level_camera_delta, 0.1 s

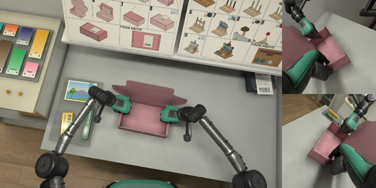R 127 1168 226, 5 100 -1, -98 5 21, 0, tips 16 35 123, 17 53 123, 7 45 63, -10 43 56, -22 41 51. L -88 1169 271, -5 100 0, -98 -5 17, 0, tips 16 -35 123, 17 -53 123, 7 -45 63, -10 -43 56, -22 -41 51. Base. Camera 2018, 0 95 30, 100 0 0

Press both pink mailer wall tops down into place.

R494499501500497500500t504535482i506471482m500500500r500500500l500500500 L493499497500497500500t505464481i506529482m500500501r500500500l500500500 B500500500
